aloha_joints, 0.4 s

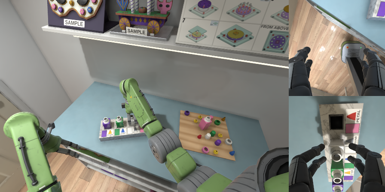R joints -19 20 46 41 129 136 -29, 583 -19 116, 0 1 -100, -100 4 0, 58, tips 18 -37 147, 18 37 147, -18 36 146, -18 -37 146. L joints 23 -39 95 62 72 -161 138, 396 334 166, 0 0 -100, 0 -100 0, 126, tips 18 74 147, 18 -74 147, -18 -74 147, -18 74 147. Torso joints 790. Base. Head -10 45. Camera 114 -13 769, 70 -12 -71, -17 -98 0
[0.409, -0.678, 1.651, 1.075, 1.249, -2.811, 2.410, 1.00, 0.018, 0.074, 0.147, 0.018, -0.074, 0.147, -0.018, -0.074, 0.147, -0.018, 0.074, 0.147, -0.340, 0.355, 0.799, 0.718, 2.255, 2.371, -0.510, 0.46, 0.018, -0.037, 0.147, 0.018, 0.037, 0.147, -0.018, 0.036, 0.146, -0.018, -0.037, 0.146, 0.790, 0.000, 0.000, 0.000, -0.173, 0.784]

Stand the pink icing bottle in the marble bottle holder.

[0.408, -0.678, 1.652, 1.075, 1.249, -2.811, 2.411, 1.00, 0.018, 0.074, 0.147, 0.018, -0.074, 0.147, -0.018, -0.074, 0.147, -0.018, 0.074, 0.147, -0.228, 0.205, 1.037, 0.723, 2.101, 2.574, -0.609, 0.46, 0.018, -0.037, 0.147, 0.018, 0.037, 0.147, -0.018, 0.036, 0.146, -0.018, -0.036, 0.146, 0.789, 0.000, 0.000, 0.000, -0.173, 0.784]
